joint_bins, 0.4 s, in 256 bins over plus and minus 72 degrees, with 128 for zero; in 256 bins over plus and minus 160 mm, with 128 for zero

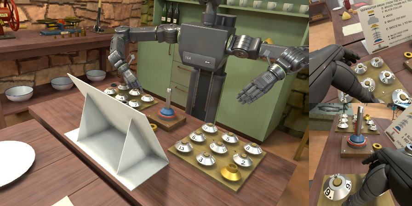R joints 68 74 -84 111 124 -53 -24, 395 -205 858, -42 32 -85, 60 80 0, 59, tips 12 -9 103, 12 88 104, 6 37 62, -8 34 56, -18 32 50. L joints 131 87 -123 107 115 -55 15, 472 330 1012, -9 -49 -87, -98 18 0, 81, tips 13 10 103, 18 -89 104, 3 -90 105, -11 -90 102, -24 -88 86. Torso joints 649. Base. Camera 1342 441 1346, -78 -45 -45, -53 84 8

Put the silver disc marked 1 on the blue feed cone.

113 147 122 131 139 146 108 188 128 128 128 128 128 128 128 128 128 128 128 128 128 128 128 128 128 128 128 128 128 128 255 128 128 128 128 128 128 128 128 128 128 128 128 128 128 128 128 128 128 128
